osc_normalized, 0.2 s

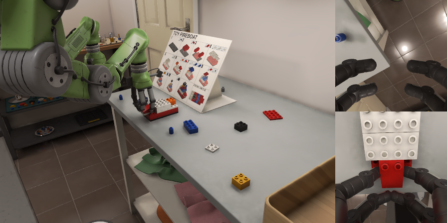R 399 17 48, 0 0 -100, -15 -99 0, 25, tips 19 -19 146, 18 22 147, -18 5 140, -18 -6 141. L 379 360 76, 0 0 -100, -76 65 0, 37, tips 18 26 130, 18 -26 131, -18 -26 130, -18 26 131. Base. Camera -69 -765 469, 54 72 -44, 78 -62 -7

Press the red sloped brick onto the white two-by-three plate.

[-0.006, -0.004, -0.038, 0.000, 0.000, 0.000, 0.84, 0.000, 0.000, 0.000, 0.000, 0.000, 0.000, 0.000, 0.000, 0.000, 0.000, 0.000, 0.000, -0.002, 0.001, 0.000, 0.000, 0.000, 0.000, 0.42, 0.000, 0.000, 0.000, 0.000, 0.000, 0.000, 0.000, 0.000, 0.000, 0.000, 0.000, 0.000, 0.000, 0.000, 0.000]
